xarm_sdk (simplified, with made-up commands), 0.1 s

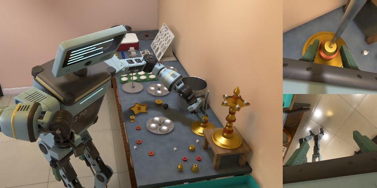R 373 -374 383, 0 0 -100, 0 -100 0, 110. L 567 561 88, 70 1 -72, -1 -100 -2, 53. Base. Camera 988 -841 1169, -45 71 -54, 84 54 0
right.set_servo_cartesian([372.8, -374.2, 382.7, -180.0, -0.1, 0.0])
right.set_gripper_position(850)
left.set_servo_cartesian([567.5, 561.4, 87.8, -178.4, -44.3, -1.8])
left.set_gripper_position(410)
base.move(0.0, 0.0, 0.0)

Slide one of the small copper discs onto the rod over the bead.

right.set_servo_cartesian([372.8, -374.2, 382.6, -180.0, -0.1, 0.0])
left.set_servo_cartesian([562.5, 561.0, 91.8, -178.0, -43.9, -2.1])
